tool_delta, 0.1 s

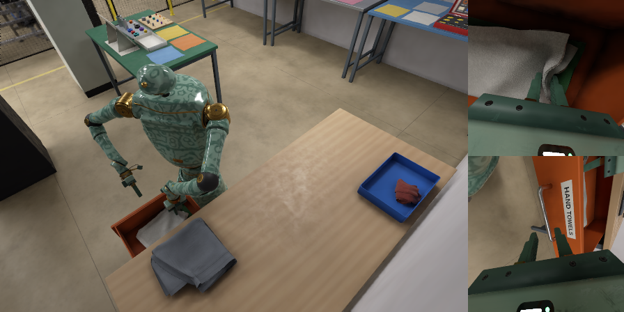R -622 1230 818, 45 71 -54, 45 -70 -55, 33. L -393 1273 726, -5 100 -4, 78 7 63, 18. Base. Camera 1975, -5 75 66, 100 6 0

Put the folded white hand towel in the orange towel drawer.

R500500500 L500499500497500500503 B500500500
